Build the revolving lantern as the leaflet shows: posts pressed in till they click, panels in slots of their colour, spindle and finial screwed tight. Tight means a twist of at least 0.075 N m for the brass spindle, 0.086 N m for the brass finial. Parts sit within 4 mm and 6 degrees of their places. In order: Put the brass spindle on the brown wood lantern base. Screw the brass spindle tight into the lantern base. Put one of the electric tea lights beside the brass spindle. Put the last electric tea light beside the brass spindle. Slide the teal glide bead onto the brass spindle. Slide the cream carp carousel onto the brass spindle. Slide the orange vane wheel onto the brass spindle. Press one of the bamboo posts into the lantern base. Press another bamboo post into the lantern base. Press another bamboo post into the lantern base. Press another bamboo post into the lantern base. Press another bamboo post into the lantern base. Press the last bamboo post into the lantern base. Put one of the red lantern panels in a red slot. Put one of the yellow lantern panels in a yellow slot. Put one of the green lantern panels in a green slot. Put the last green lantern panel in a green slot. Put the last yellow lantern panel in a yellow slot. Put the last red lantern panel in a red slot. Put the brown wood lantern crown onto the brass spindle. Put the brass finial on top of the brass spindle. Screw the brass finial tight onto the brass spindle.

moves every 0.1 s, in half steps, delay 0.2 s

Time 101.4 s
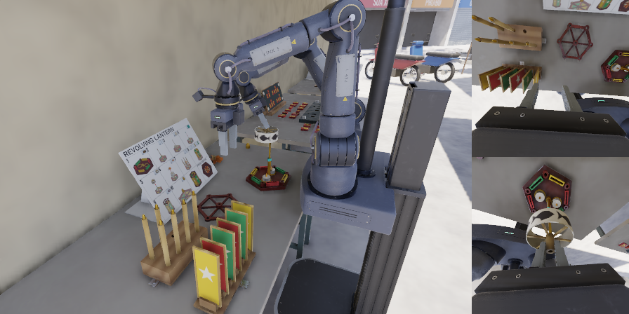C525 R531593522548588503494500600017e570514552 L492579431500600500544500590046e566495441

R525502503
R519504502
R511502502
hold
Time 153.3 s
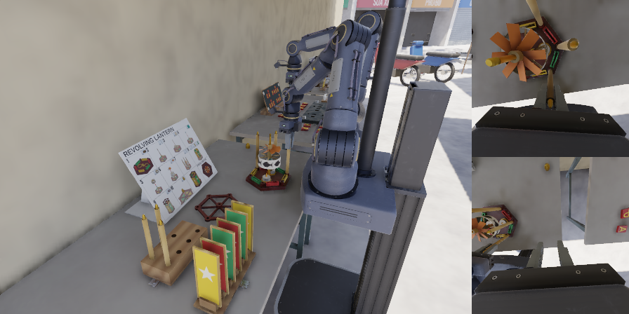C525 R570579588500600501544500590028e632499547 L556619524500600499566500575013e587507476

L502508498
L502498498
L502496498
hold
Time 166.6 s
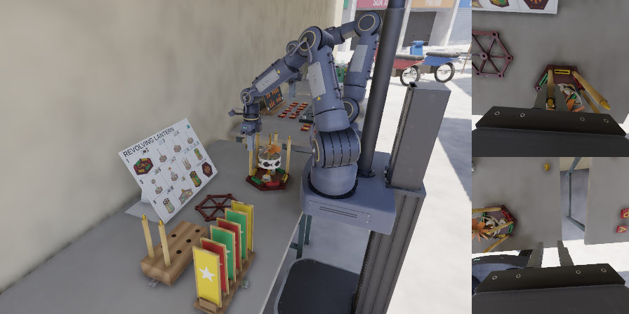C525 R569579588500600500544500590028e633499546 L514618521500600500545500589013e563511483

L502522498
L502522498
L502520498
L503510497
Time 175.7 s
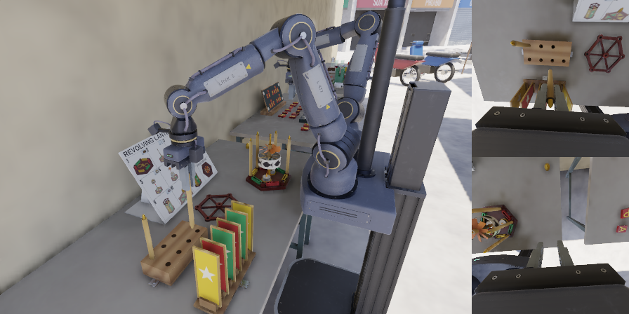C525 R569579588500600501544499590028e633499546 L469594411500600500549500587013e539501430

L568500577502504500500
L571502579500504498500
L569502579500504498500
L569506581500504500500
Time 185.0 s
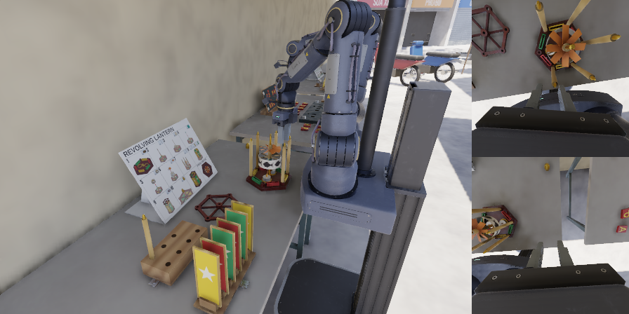C525 R569579588500600500544500590028e632499546 L544601502499600500566500575032e571495445

L427478420
L428480422
L425482420498500500500
L425484420
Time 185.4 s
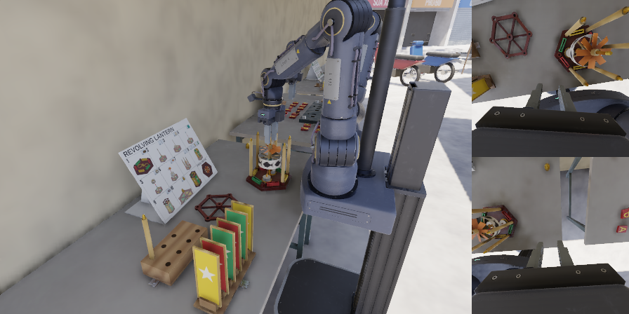C525 R569579588500600500544500590028e632499546 L527594483500600501566500575032e562495425

L425490418
L423494419e493504487
L426500422498502500500
L426502422
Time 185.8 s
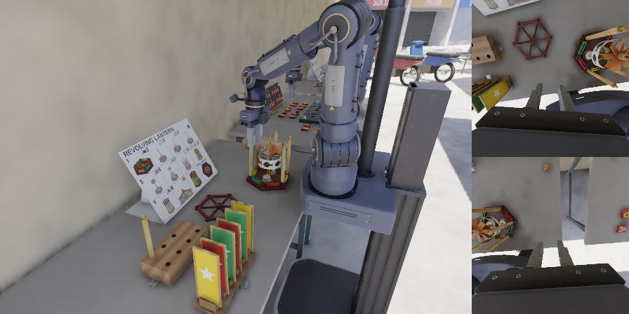C525 R569579588500600500544500590028e632499546 L510591466500600500566499575032e559497417

L423508419
L423512419
L424512423
L422512423
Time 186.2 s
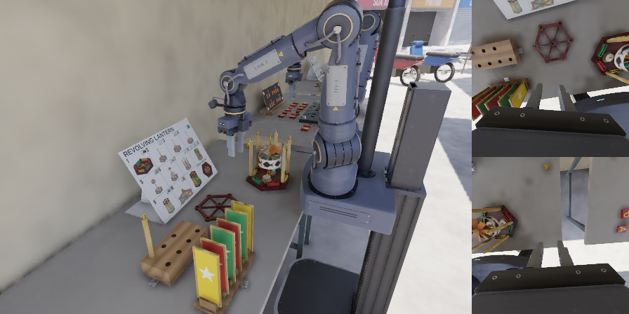C525 R569579588500600501544500590028e632499546 L493592450501600500567499575032e555496423

L424514425
L424514425
L424514423
L422514425e423534521
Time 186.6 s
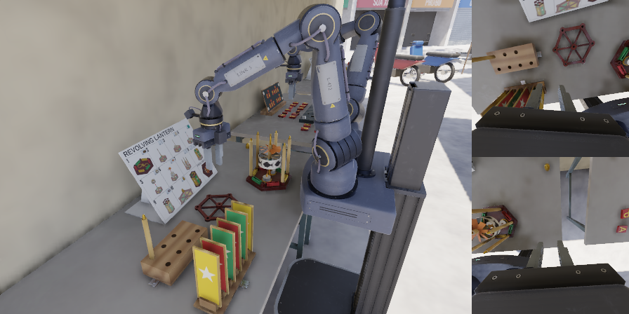C525 R569579588500600501544500590028e632499546 L476595433501600500567500575032e542499432

L424514427e421540515
L422516425
L422516425
L425514428
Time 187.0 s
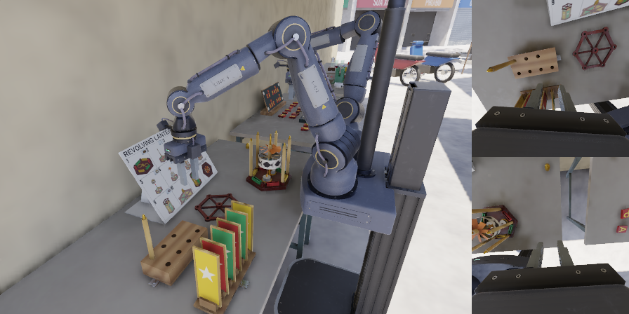C525 R569579588500600500544500590028e633499546 L459599417501600500567500575032e525508435

L427512430
L433512437
L446510450
L464508465
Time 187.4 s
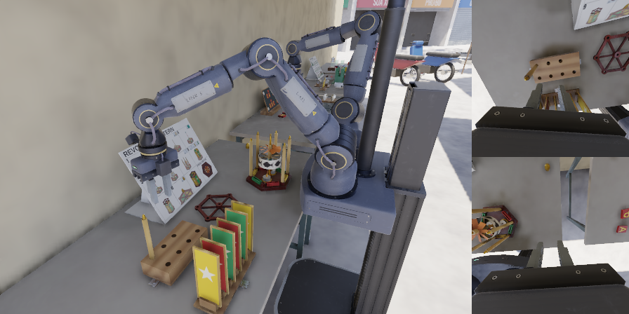C525 R569579588500600500544500590028e633499546 L442602402501600500567500575032e509521429

L482502483
hold
hold
hold
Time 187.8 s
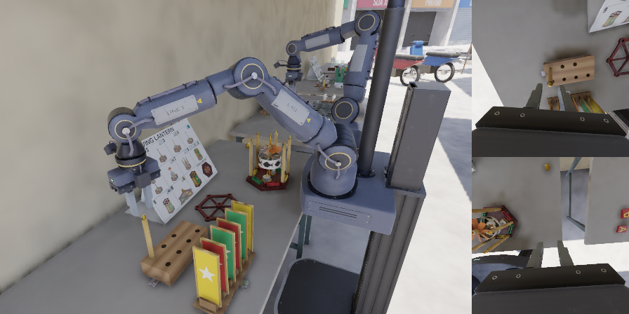C525 R569579588500600501544499590028e633499546 L435604395500600500567500575032e505527426

hold
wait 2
L504496501
hold
L502498502
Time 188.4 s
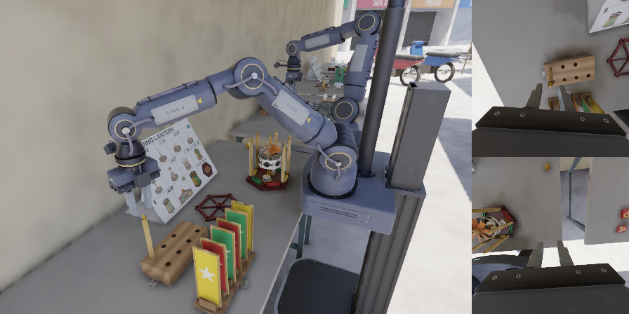C525 R569579588500600501544499590028e633499546 L435604396500600500566500575032e505527427

hold
hold
L502518500
L504542499
L503558497
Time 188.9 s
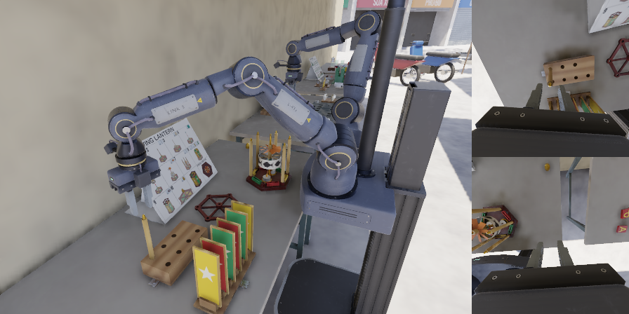C525 R569579588500600501544499590028e633499546 L435604396500600500566500575032e505527427

L503562497e481524506
L504556499
L502542500
L504522499
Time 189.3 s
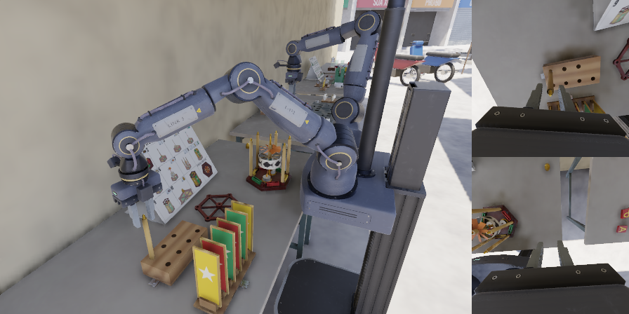C525 R569579588500600501544499590028e633499546 L435615395500600500566500575032e502530427

hold
hold
hold
L500498500500500500468
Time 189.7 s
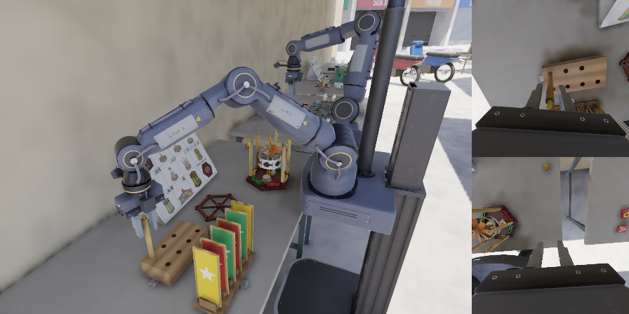C525 R569579588500600501544499590028e633499546 L436621395500600500566500575032e501532427

hold
L502498500
hold
hold
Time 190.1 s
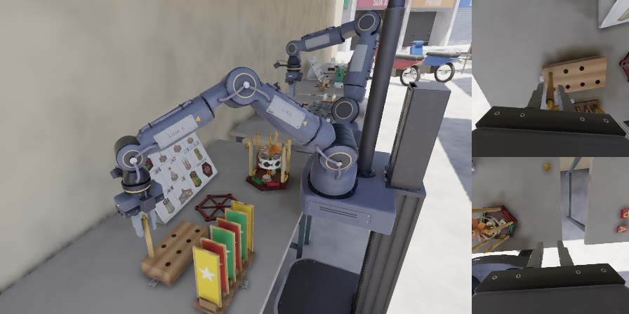C525 R569579588500600501544499590028e633499546 L436621395500600500566500575014e501533427

hold
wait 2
L502476500
L502450500
L504426501
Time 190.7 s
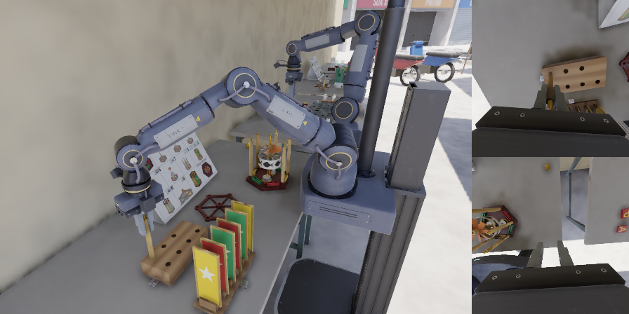C525 R569579588500600501544499590028e633499546 L435620395500600500566500575013e501532427

L507414505
L520410518
L537420537
L553444556
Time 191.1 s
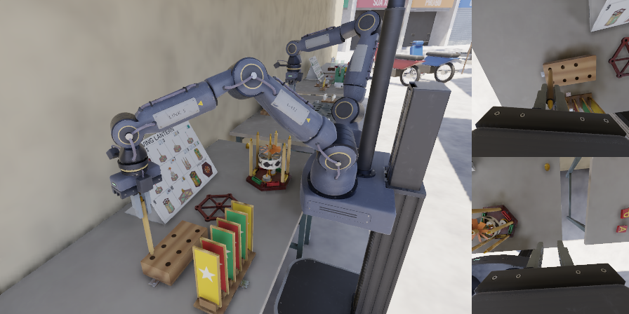C525 R569579588500600501544499590028e633499546 L437602397500600500566500575013e507524428

L564472570e561442534
L572486576e567444532
L572490576e568450522
L570492575e566458512
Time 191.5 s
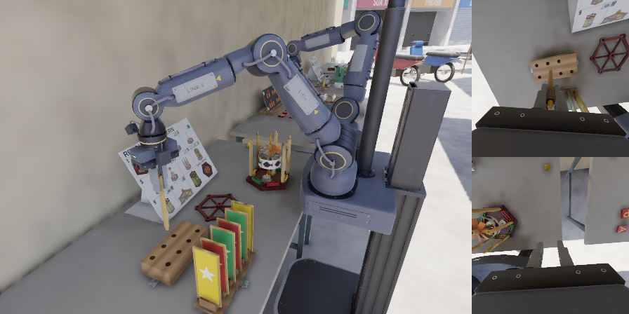C525 R569579588500600501544499590028e633499546 L450594411500600500567500575013e521511434

L571496579e565462508
L571498579e562468505
L571500579e560472501
L569502579
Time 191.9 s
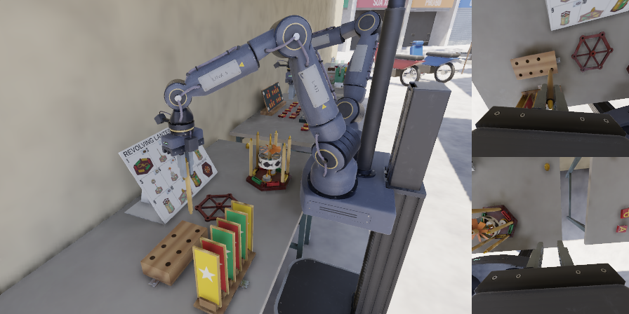C525 R569579588500600501544499590028e633499546 L465594428500600500567500575013e536502435

L567504580
L567508581
L567510580
L567510580
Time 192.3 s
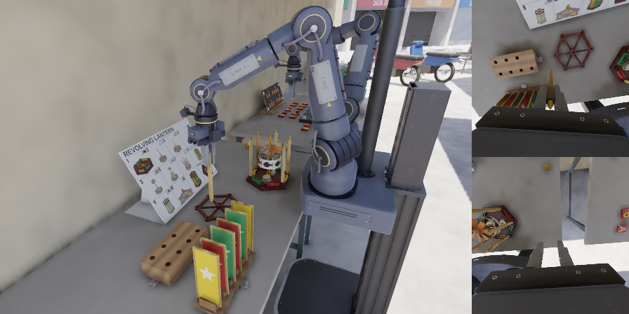C525 R569579588500600501544499590028e632499546 L480595445500600499567500575013e547498434

L567508580e531492512
L567508580e529494518
L567510580e525496521
L567514580e522498526
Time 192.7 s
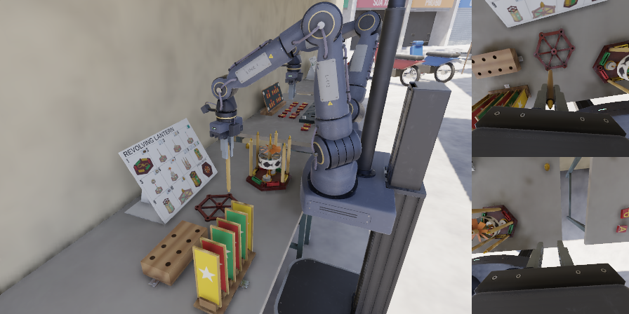C525 R569579588500600500544499590028e632499546 L494597463500600499567501575013e554496436

L565516580e522498534
L564520578e522500542
L564524576e521502549
L564530576e522506554
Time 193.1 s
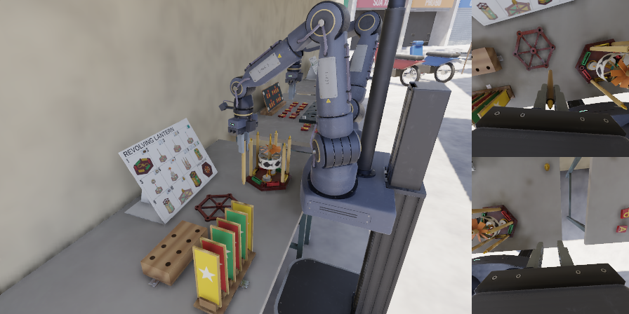C525 R569579588500600501544499590028e632499546 L508601480500600499567501575013e559496444

L561532575e520510555
L558532569e520512553
L553530562e517512551
L536528543e511510541
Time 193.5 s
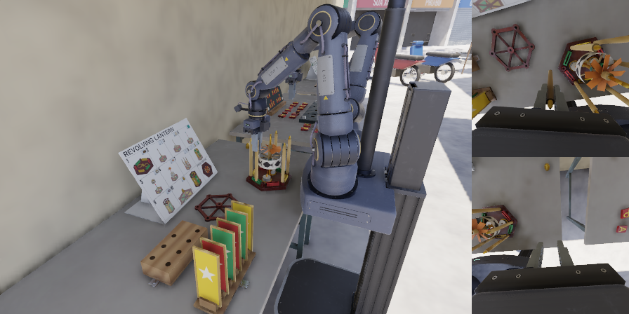C525 R569579588500600500544500590028e632499546 L521608497500600499567501575013e564498456

L519522522e504508526
L510514508
hold
hold
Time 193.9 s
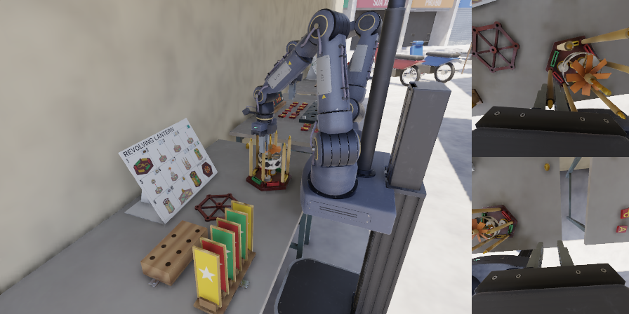C525 R569579588500600500544500590028e632499546 L526613503500600499567500575013e565500463

L500498498
L500500498
L500504498
L501508496
L501510496
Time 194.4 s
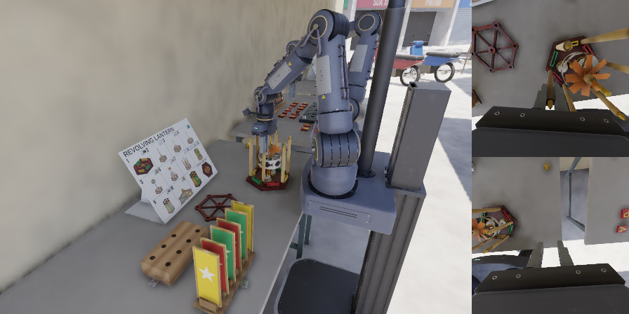C525 R569579588500600500544500590028e632499546 L526613504500600499567500575013e565500464

L502510498
L500510498
L500510498
L502510498
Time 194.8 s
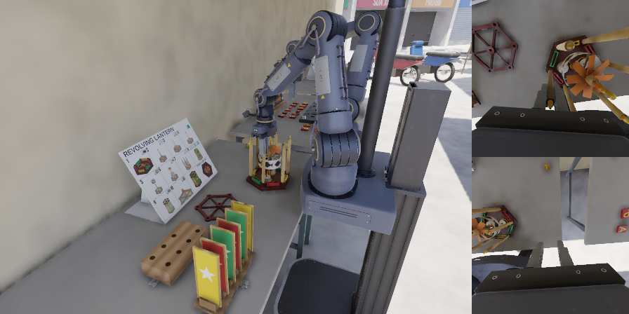C525 R569579588500600500544500590028e632499546 L526616503500600499567500575013e564501465

L502508498
hold
hold
hold
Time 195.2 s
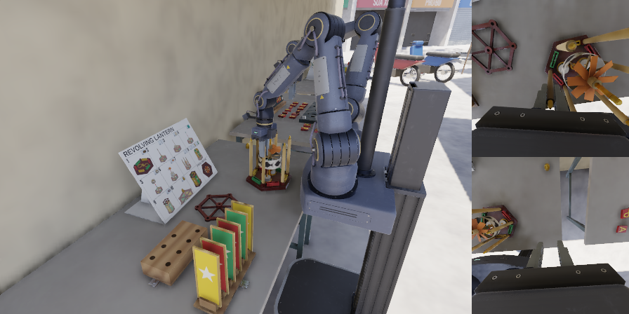C525 R569579588500600500544500590028e632499546 L526618503500600499567500575013e563501466

hold
hold
L501500496
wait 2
L502506498
L501512496
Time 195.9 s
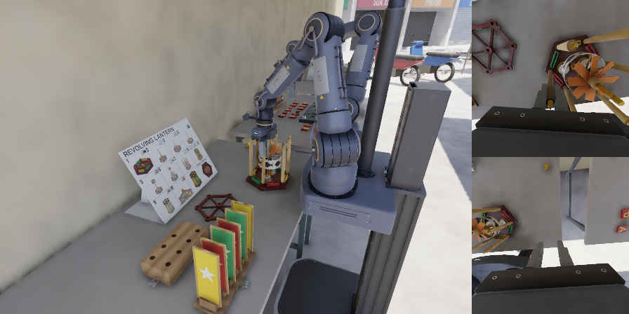C525 R569579588500600500544500590028e632499546 L526618503500600500567500575013e563501466

L501516496
L501520496
hold
L501518496
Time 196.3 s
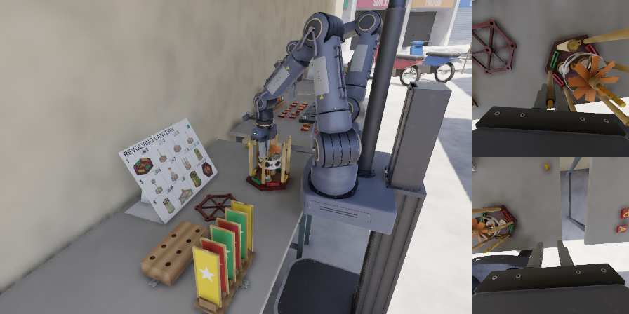C525 R570579588500600500544500590028e632499546 L526619503500600500566500575013e563502467

L501508496
L501498496
L501496496
hold
hold
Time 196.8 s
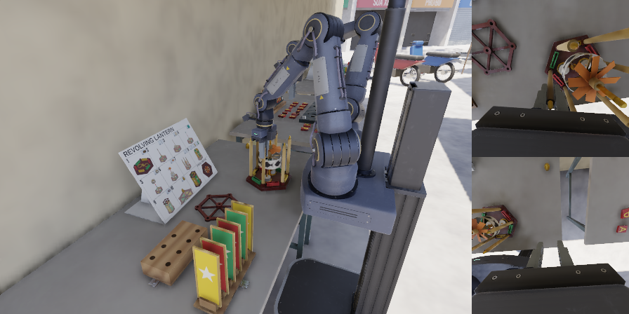C525 R569579588500600500544500590028e632499546 L526619503500600500567500575013e563502466

hold
L502498498500500500500
hold
hold
hold
L502498498500500500511
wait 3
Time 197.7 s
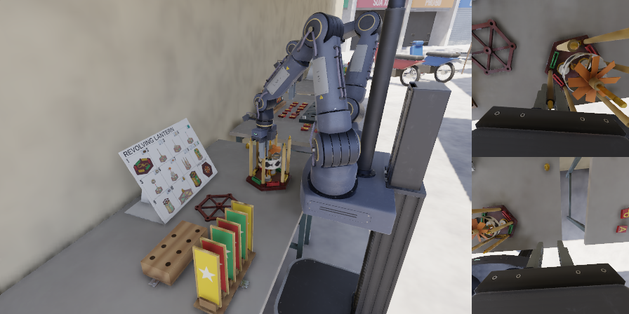C525 R569579588500600500544500590028e632499546 L526619503500600500567500575013e563502467

hold
hold
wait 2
L501476496500500500496
L501450496
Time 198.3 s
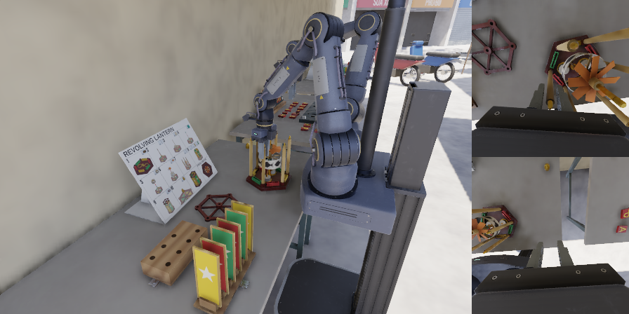C525 R569579588500600500544500590028e632499546 L526619503500600500567500575024e563502467

L500428492
L498420480
L489430451500496500500
L483444422500494500500
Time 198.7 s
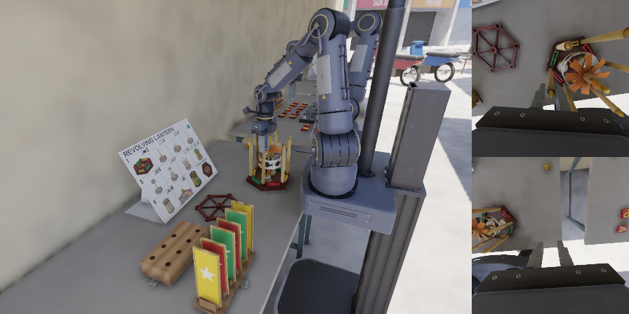C525 R569579588500600500544500590028e632499546 L526607502500600500567500575020e566497455

L479456402500494500500
L478462398500492500500
L475470397498490500500e488504390
L475480395498490500500
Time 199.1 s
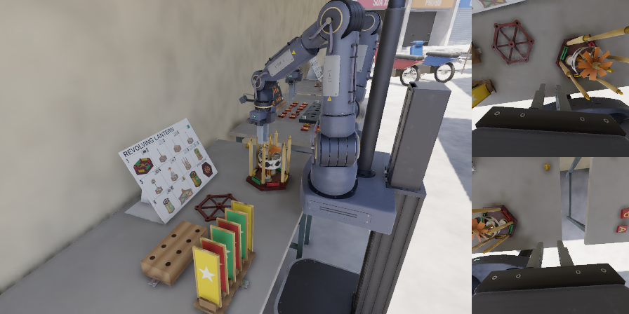C525 R569579588500600500544500590028e632499546 L522595486500600501564499577020e565495432

L475492395498490500500
L475504395498490500500
L473512395498490500500
L473518395498488500500
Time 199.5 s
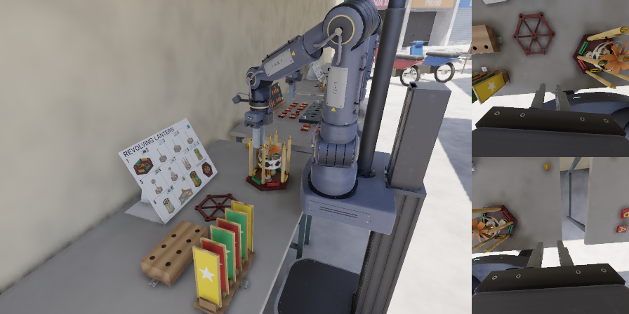C525 R569579588500600500544500590028e632499546 L516592464500600501558499582020e557501403

L473520397498488500500e500558408
L471520398498490500500e514552423
L469520398498494500500e523544438
L470520400498494500500e526538451
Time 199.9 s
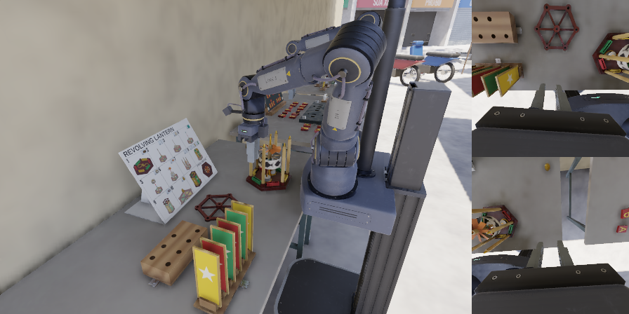C525 R569579588500600500544500590028e632499546 L510596442500600501551499586020e555515381

L470522400e526534461
L468522401498496500500e525530466
L467522399498496502500e520528471
L468520401498496502500e517526474
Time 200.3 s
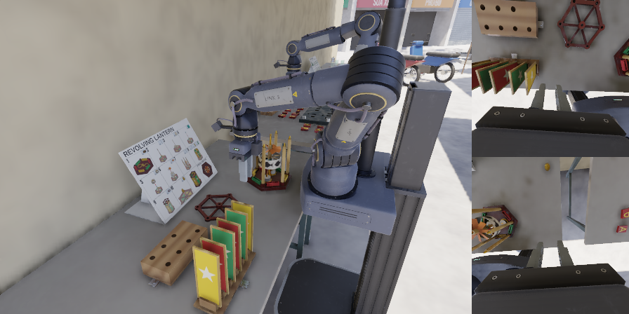C525 R569579588500600500544500590028e632499546 L502601420501600500547499588020e561523371

L469520404498496500500e509526477
L471518414e504526481
L478512435498498502500
L486508454
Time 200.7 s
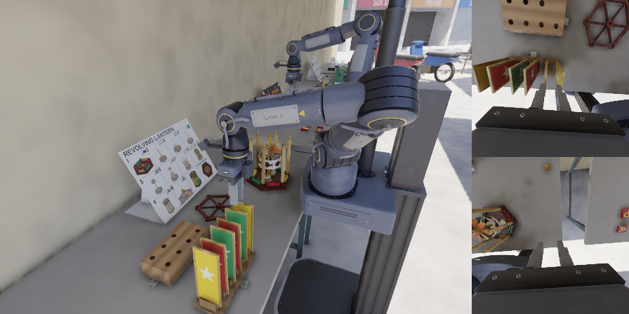C525 R569579588500600501544500590028e632499546 L495605400501600500545499589020e563529366

L492504475
L498500492500500500500
hold
hold
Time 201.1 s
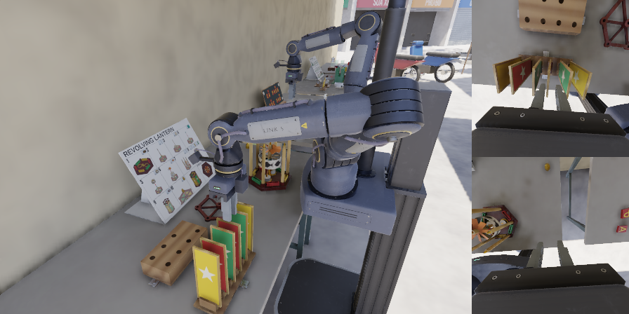C525 R569579588500600501544499590028e632499546 L492607391500600500544500590020e563531364

hold
hold
L500498502
L501498504
hold
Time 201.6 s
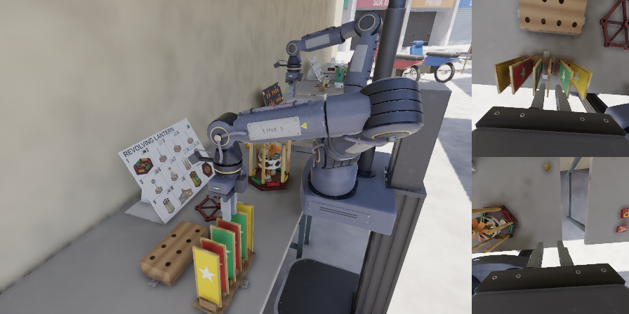C525 R569579588500600501544499590028e632499546 L492607391500600500544500590020e563531364

hold
hold
L502514500
L500528500
L500540500
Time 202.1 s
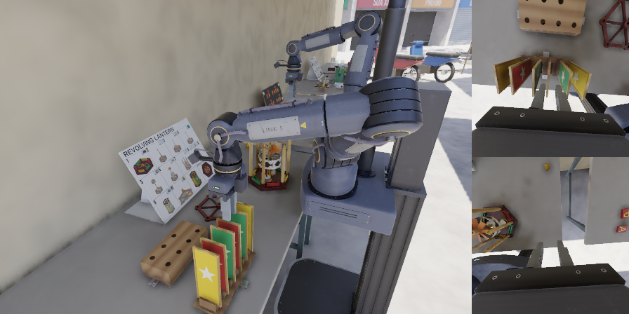C525 R569579588500600501544499590028e632499546 L492607392500600500544500590020e563531364

L500542500
L500538500498498500500
L500528500
L500514500
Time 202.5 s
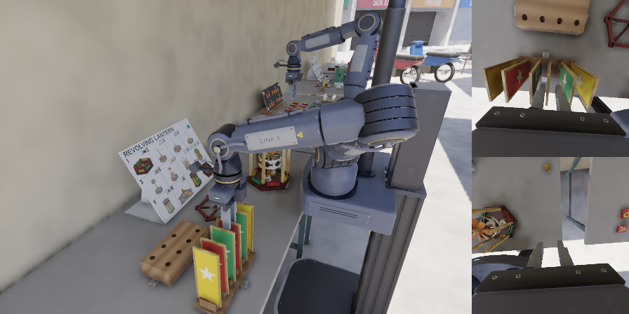C525 R569579588500600501544499590028e632499546 L492616392500600500544500590020e560534363

hold
hold
L502498502500500500480
hold
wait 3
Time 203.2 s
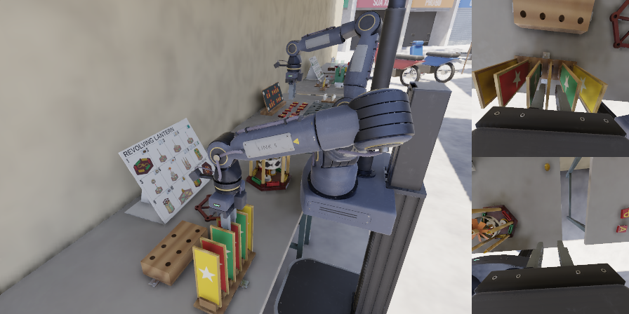C525 R569579588500600501544499590028e632499546 L492619392500600499543500590020e559535362

hold
hold
hold
L502476500
L502450500e516484509
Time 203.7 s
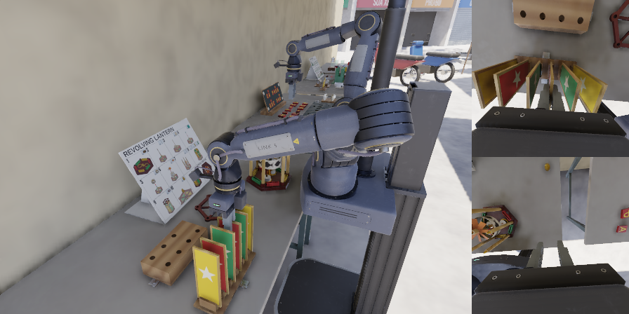C525 R569579588500600501544499590028e632499546 L492619392500600499543500590004e559535362

L502424500e521476514
L502408500e523468520
L502398500e521466522
L502394502e519468522
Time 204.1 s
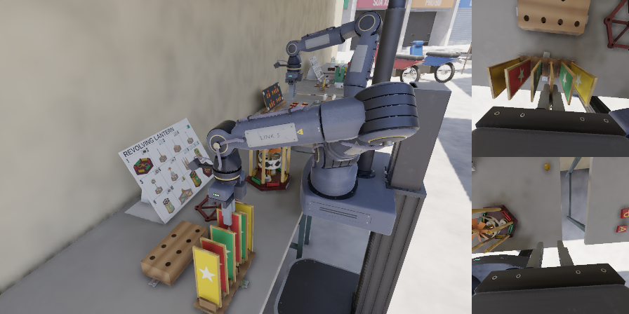C525 R569579588500600501544499590028e633499546 L492607392500600499543501590004e563529365

L503394503e513470522
L504394509e509472523
L511402532500498500500e506470525
L517414558500496500500e502470528
